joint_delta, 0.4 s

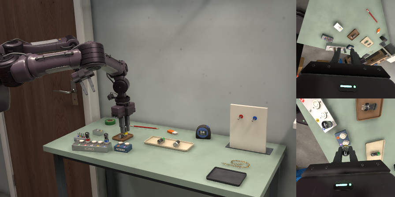R joints 110 62 -129 88 -70 9 -146, 487 -422 942, 0 -2 -100, 99 -16 0, 20. L joints 96 -17 -100 17 -79 42 -17, 599 -128 1072, -14 -51 -85, 58 -73 35, 30. Torso joints 783. Camera -727 -1313 1489, 82 51 -26, 52 -85 -5

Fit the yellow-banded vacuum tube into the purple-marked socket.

R493496491489515500431480 L499501502502501497500500
